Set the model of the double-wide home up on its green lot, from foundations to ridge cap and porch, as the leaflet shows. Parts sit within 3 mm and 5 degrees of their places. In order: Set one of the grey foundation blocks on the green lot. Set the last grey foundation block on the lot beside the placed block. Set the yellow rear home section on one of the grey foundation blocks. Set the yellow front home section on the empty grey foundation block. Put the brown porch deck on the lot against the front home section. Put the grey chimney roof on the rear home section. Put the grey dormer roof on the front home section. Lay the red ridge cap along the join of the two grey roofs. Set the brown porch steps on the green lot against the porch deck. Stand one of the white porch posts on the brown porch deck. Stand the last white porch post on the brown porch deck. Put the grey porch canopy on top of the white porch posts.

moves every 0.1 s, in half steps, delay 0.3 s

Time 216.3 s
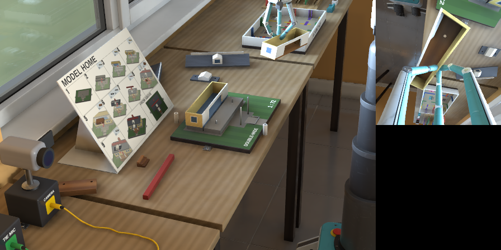C529 R567693746504598520430488571000t500493698i504504698m497504698e629608788

R455498428485588516500
R455496430486590514500
R455496430484590511500
R455498430482590509500
R455498430482588509500
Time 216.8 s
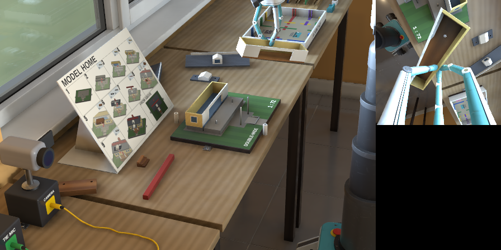C529 R558693731501600509486491599000t500493698i504504698m497504698e619614786

R457498430483588507500
R455496430483590505500
R457498430481590503500
R455498428480590499500
R455498430478590498500
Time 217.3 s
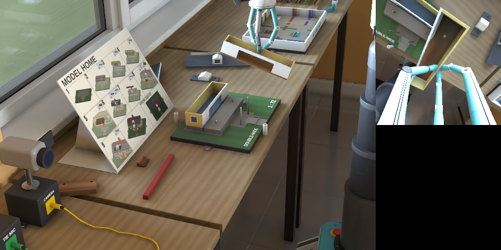C529 R548693717497600498546503589000t500493698i504504698m497504698e611621781

R455496430478588496500e468530474
R457498430479588494500e470530475
R457500430477588492500
R455506430477588490500
R455516430476588488500
